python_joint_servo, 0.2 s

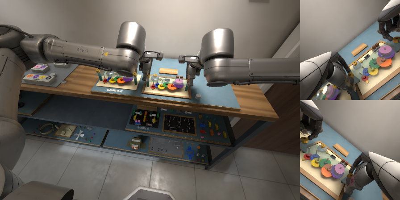R joints 84 56 -75 130 55 -83 92, 597 -88 944, 0 1 -100, 100 6 0, 6, tips 17 35 122, 19 67 123, 7 47 70, -11 45 62. L joints 83 57 -74 130 56 -84 90, 597 102 946, -1 0 -100, -100 7 1, 6, tips 17 -36 123, 18 -70 124, 7 -47 80, -11 -43 71. Torso joints 599. Base. Camera 135 13 1296, 67 11 -74, 16 -99 0
right.servo_j([1.461, 0.974, -1.317, 2.273, 0.963, -1.457, 1.604])
right.gripper.move(0.006)
right.move_thumb(0.017, 0.035, 0.122)
right.move_index(0.019, 0.067, 0.123)
right.move_middle(0.007, 0.047, 0.070)
right.move_ring(-0.011, 0.045, 0.062)
left.servo_j([1.442, 1.002, -1.289, 2.276, 0.984, -1.458, 1.566])
left.gripper.move(0.006)
left.move_thumb(0.017, -0.036, 0.123)
left.move_index(0.018, -0.070, 0.124)
left.move_middle(0.007, -0.047, 0.080)
left.move_ring(-0.011, -0.043, 0.071)
torso.move(0.599)
base.move(0.000, 0.000, 0.000)

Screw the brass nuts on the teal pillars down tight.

right.servo_j([1.446, 1.025, -1.305, 2.263, 0.996, -1.295, 1.359])
right.gripper.move(0.007)
right.move_thumb(0.017, 0.034, 0.122)
right.move_index(0.019, 0.069, 0.123)
right.move_middle(0.007, 0.047, 0.071)
left.servo_j([1.417, 1.053, -1.271, 2.271, 1.004, -1.295, 1.326])
left.gripper.move(0.000)
left.move_thumb(0.018, -0.043, 0.120)
left.move_index(0.019, -0.062, 0.121)
left.move_middle(0.007, -0.047, 0.077)
left.move_ring(-0.011, -0.043, 0.069)
torso.move(0.598)
